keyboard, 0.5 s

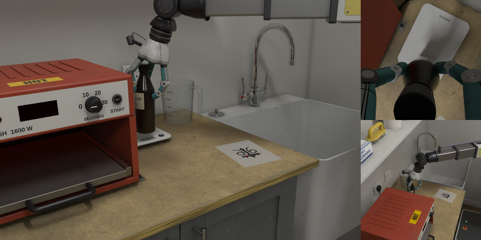R -110 232 1027, -33 94 9, 82 23 53, 51, tips 0 -31 146, 27 16 146, -33 19 146. Camera 401, -1 31 95, 100 2 0

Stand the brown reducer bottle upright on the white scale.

> a48 r1 w58 e3 x15
